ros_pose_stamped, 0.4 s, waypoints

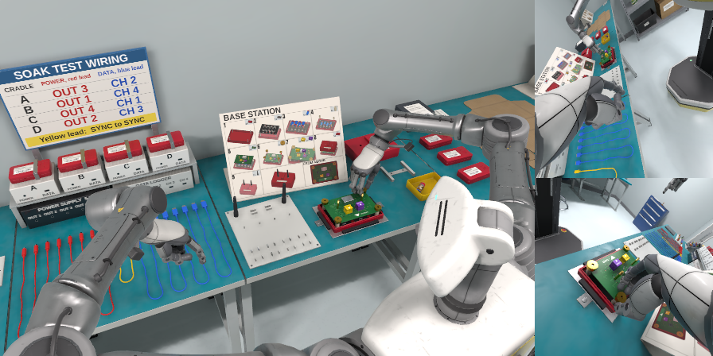R 613 -375 53, 0 1 -100, -12 99 1, 24, tips 15 30 134, 26 71 135, 7 71 135, -11 43 71. L 512 321 231, 0 14 -99, -6 99 14, 0, tips 27 -85 102, 31 -119 131, 6 -44 70, -11 -41 63. Base. Camera -113 455 998, 65 -40 -65, -54 -84 -1
right_pose: {position: {x: 0.6130, y: -0.3752, z: 0.0529}, orientation: {x: 0.062, y: -0.998, z: -0.003, w: 0.001}}
right_gripper: {position: 0.0244}
right_thumb: {thumb_x: 0.0152, thumb_y: 0.0303, thumb_z: 0.1340}
right_index: {index_x: 0.0259, index_y: 0.0709, index_z: 0.1354}
right_middle: {middle_x: 0.0071, middle_y: 0.0710, middle_z: 0.1351}
right_ring: {ring_x: -0.0106, ring_y: 0.0434, ring_z: 0.0709}
left_pose: {position: {x: 0.5122, y: 0.3210, z: 0.2309}, orientation: {x: -0.032, y: 0.997, z: 0.072, w: 0.003}}
left_gripper: {position: 0.0000}
left_thumb: {thumb_x: 0.0272, thumb_y: -0.0853, thumb_z: 0.1023}
left_index: {index_x: 0.0312, index_y: -0.1188, index_z: 0.1309}
left_middle: {middle_x: 0.0056, middle_y: -0.0436, middle_z: 0.0703}
left_ring: {ring_x: -0.0106, ring_y: -0.0411, ring_z: 0.0633}
base: {forward: 0.0000, left: 0.0000, turn_left: 0.000}

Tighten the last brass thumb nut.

right_pose: {position: {x: 0.6130, y: -0.3758, z: 0.0530}, orientation: {x: 0.057, y: -0.998, z: -0.003, w: 0.002}}
right_gripper: {position: 0.0162}
right_thumb: {thumb_x: 0.0154, thumb_y: 0.0304, thumb_z: 0.1341}
right_index: {index_x: 0.0254, index_y: 0.0621, index_z: 0.1354}
right_middle: {middle_x: 0.0071, middle_y: 0.0623, middle_z: 0.1351}
right_ring: {ring_x: -0.0106, ring_y: 0.0434, ring_z: 0.0710}
left_pose: {position: {x: 0.5121, y: 0.3211, z: 0.2309}, orientation: {x: -0.032, y: 0.997, z: 0.073, w: 0.003}}
left_thumb: {thumb_x: 0.0273, thumb_y: -0.0855, thumb_z: 0.1026}
left_index: {index_x: 0.0312, index_y: -0.1190, index_z: 0.1309}
left_middle: {middle_x: 0.0063, middle_y: -0.0433, middle_z: 0.0696}
left_ring: {ring_x: -0.0105, ring_y: -0.0402, ring_z: 0.0641}
